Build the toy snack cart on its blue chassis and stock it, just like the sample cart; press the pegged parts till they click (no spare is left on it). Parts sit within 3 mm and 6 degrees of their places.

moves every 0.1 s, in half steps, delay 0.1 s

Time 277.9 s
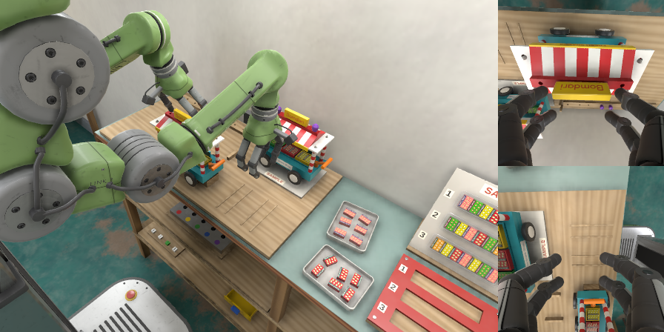C544 R513644402500600501436500423051t519467646i518533647m482534647r482467647e460598349 L464631438522594527423500564089t518553647i518447647m482455646r482545647e381599402

L498496500
L498484500
L498474499t500499500
L498476499
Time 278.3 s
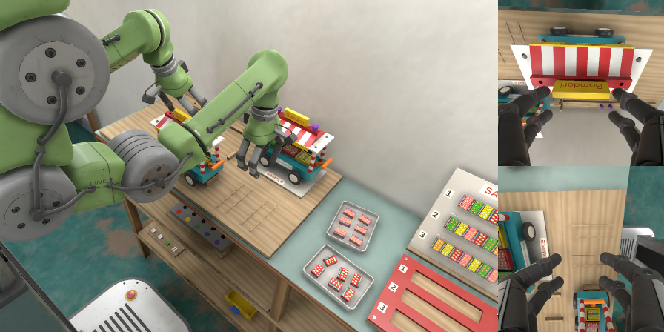C544 R513644402500600501436500423051t519467646i518533647m482534647r482467647e460598349 L464630438522594527423500564084t518550647i518450647m482451647r482549646e381598402

L498482499500500502500t500496500i500503500m500503500r500496500
L500488500497500503500t500495500i500505500m500505500r500495500
L498494500493500504500i500505500m500505500r500494500
L498496500t500497500i500505500m500505500r500495500
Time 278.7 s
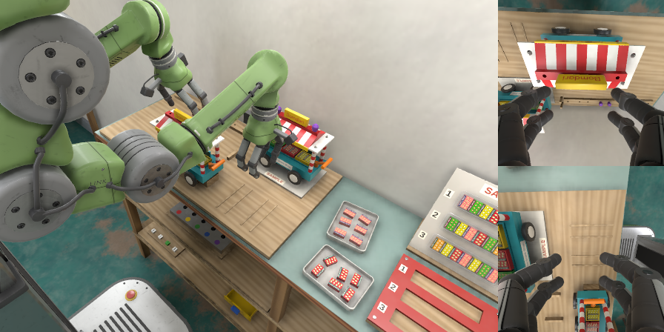C544 R513644402500600501436500423051t519467646i518533647m482534647r482467647e460598349 L464626438521594526423499564081t518548647i518451647m482452647r482548646e383596403

Li500505500m500505500r500495500
L498500499i500505500m500505500r500495500
Lt500496500i500505500m500505500r500495500
L498500499t500495500i500505500m500505500r500495500
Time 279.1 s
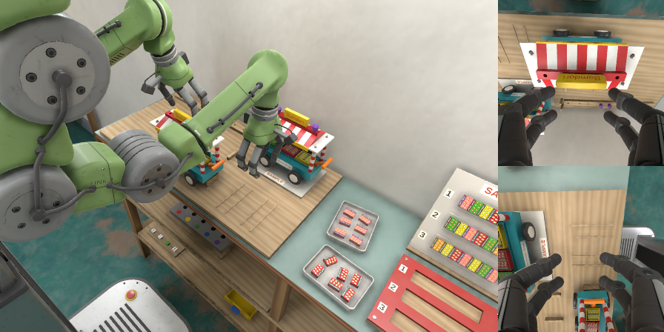C544 R513644403500600501436500423051t519467646i518533647m482534647r482467647e460598349 L464625438520595524423500564071t518544647i518457647m482458647r482542646e383595403

Lt500495500i500505500m500505500r500495500
Lt500495500i500505500m500505500r500495500
Lt500495500i500505500m500505500r500495500
L498500499t500495500i500505500m500505500r500495500
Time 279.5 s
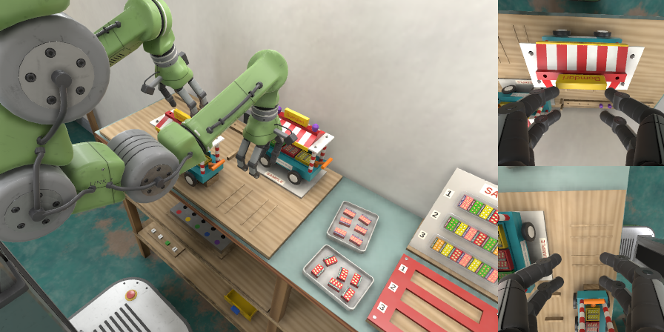C544 R513644402500600501436500423051t519467646i518533647m482534647r482467647e460598349 L464625438520595524423500564059t518539647i518463647m482464647r482535646e383595403

Lt500495500i500505500m500505500r500495500
L498500499t500495500i500505500m500505500r500495500
Lt500495500i500505500m500505500r500495500
Lt500495500i500505500m500505500r500495500
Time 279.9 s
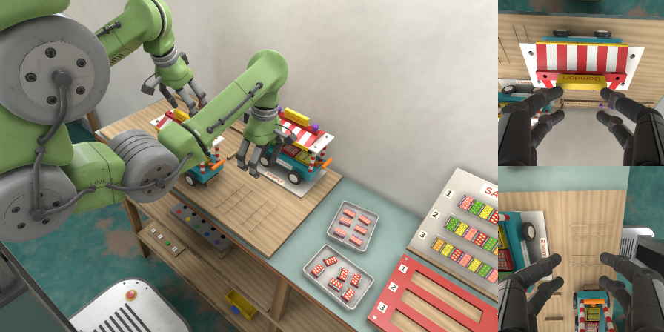C544 R513644402500600501436500423051t519467646i518533647m482534647r482467647e460598349 L464625438520595524423500564049t518533647i518468647m482469647r482531646e383595403

Lt500495500i500505500m500505500r500495500
Lt500495500i500505500m500505500r500495500
L498500499t500495500i500505500m500505500r500495500
Lt500495500i500505500m500505500r500495500
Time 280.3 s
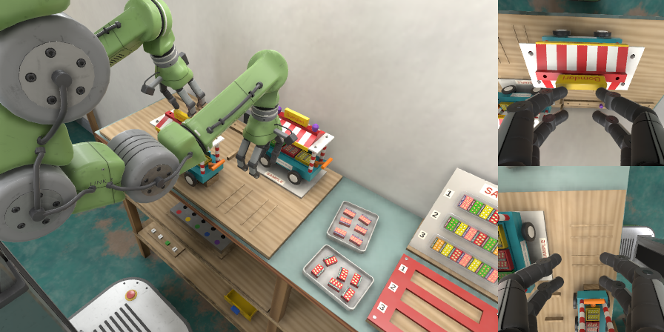C544 R513644402500600501436500423051t519467646i518533647m482534647r482467647e460598349 L464626438520595524423500564036t518526647i518474647m482475647r482524646e383595403

Lt500495500i500505500m500505500r500495500
L500500500t500495500i500505500m500505500r500495500
Lt500495500i500505500m500505500r500495500
L498500499t500495500i500505500m500505500r500495500
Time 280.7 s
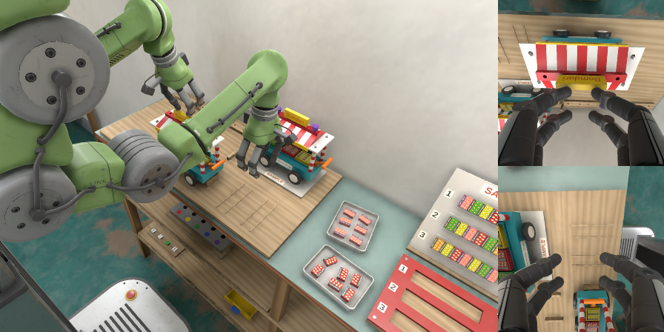C544 R513644402500600501436500423051t519467646i518533647m482534647r482467647e460598349 L464626438520595524423500564024t518520647i518480647m482481647r482518646e383595403

Lt500495500i500505500m500505500r500495500
L498500499t500495500i500505500m500505500r500495500
Lt500495500i500505500m500505500r500495500
Lt500495500i500505500m500505500r500495500
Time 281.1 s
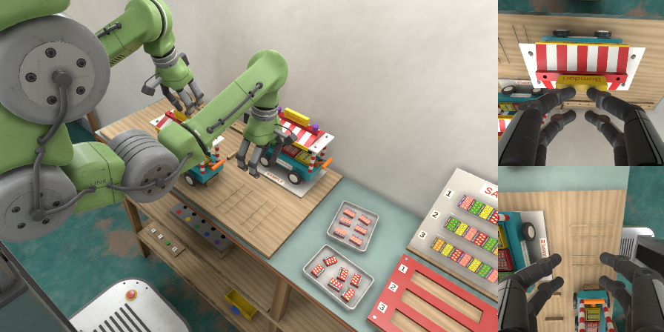C544 R513644402500600501436500423051t519467646i518533647m482534647r482467647e460598349 L464626438520595524423500564012t518514647i518486647m482486647r482513647e383596403

L498500499t500495500i500505500m500505500r500495500
Lt500495500i500505500m500505500r500495500
L498502499t500495500i500506500m500505500r500495500
L498506499t500495498i500508497m500508497r500493497
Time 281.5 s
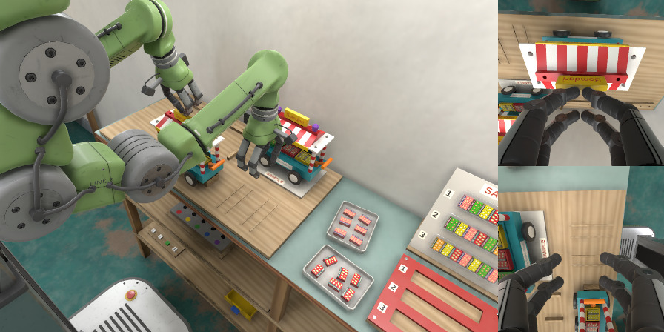C544 R513644402500600501436500423051t519467646i518533647m482534647r482467647e460598349 L464626438520595524423500564000t518508647i518491647m482492647r482507647e383596403

L496514499t500482490i500527485m500527485r500474485
L496520499500500502500t500468478i500543466m500544465r500457465
L496524499t500463470i500549453m500550451r500450452
L496530499m500549452r500451452
